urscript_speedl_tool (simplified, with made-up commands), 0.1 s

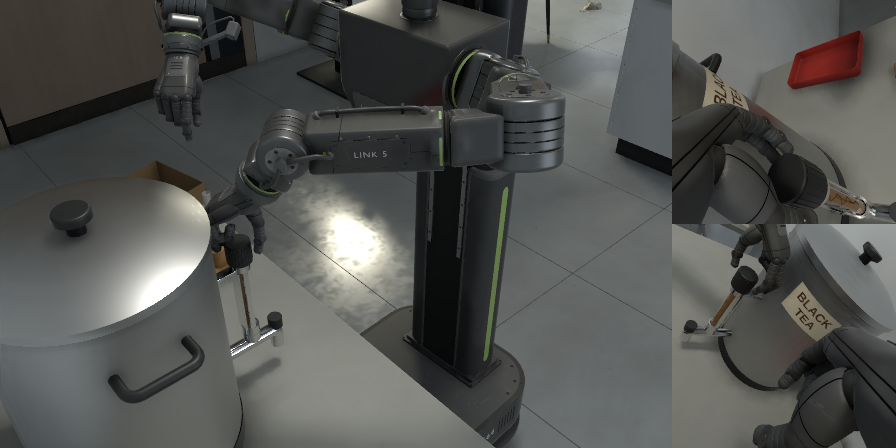R -258 533 1009, 0 100 -1, -12 -1 -99, 22, tips 13 15 105, 13 63 105, 5 37 62, -8 34 56, -18 33 50. L -167 605 785, 2 100 -2, 97 -3 -24, 47, tips 12 -9 104, 20 -69 105, 5 -69 105, -8 -34 54, -18 -33 49. Base. Camera 875, -3 59 81, 100 4 0

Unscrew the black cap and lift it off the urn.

right: speedl(in_tool([0.000, 0.000, 0.000, 0.00, 0.00, 0.00]), a=5)
right: rq_move(186)
right: set_thumb([0.000, 0.000, 0.000])
right: set_index([0.000, 0.000, 0.000])
right: set_middle([0.000, 0.000, 0.000])
right: set_ring([0.000, 0.000, 0.000])
right: set_little([0.000, 0.000, 0.000])
left: speedl(in_tool([0.000, 0.000, 0.000, 0.01, -0.05, 1.97]), a=5)
left: rq_move(116)
left: set_thumb([0.005, -0.037, 0.000])
left: set_index([0.000, 0.032, 0.000])
left: set_middle([0.000, 0.021, 0.000])
left: set_ring([0.000, 0.000, 0.000])
left: set_little([0.000, 0.000, 0.000])
set_base([0.000, 0.000, 0.00])
